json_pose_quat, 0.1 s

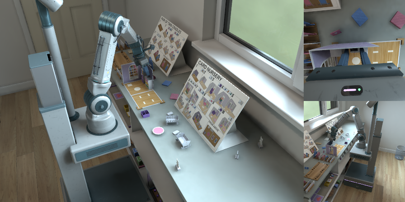R 423 266 824, 27 1 -96, 1 -100 -1, 31. Base. Camera -110 -1229 1710, 29 77 -57, 92 -38 -5
{"arm": {"position": [0.423, 0.266, 0.824], "rotation": [0.007, -0.991, -0.004, -0.135], "gripper": 0.031}, "base": [0.000, 0.000, 0.000]}

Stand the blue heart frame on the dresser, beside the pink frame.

{"arm": {"gripper": 0.036}}
